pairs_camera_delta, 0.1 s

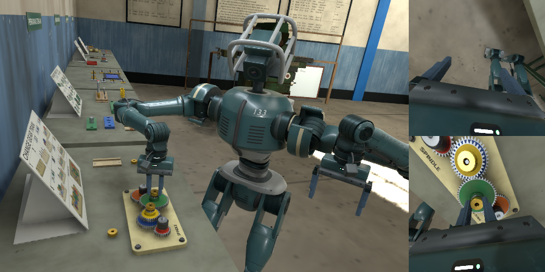R -166 184 974, -10 93 35, -100 -9 -5, 25. L 350 177 784, -9 93 35, -83 -27 50, 110. Base. Camera 607, 10 -93 -34

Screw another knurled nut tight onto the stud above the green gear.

R: position x=+0 y=+0 z=+0 rotation rx=-3.3 ry=+26.3 rz=+9.7 grip=-10 | L: position x=+0 y=+0 z=+0 | base forward=+0 left=+0 turn_left=+0.0
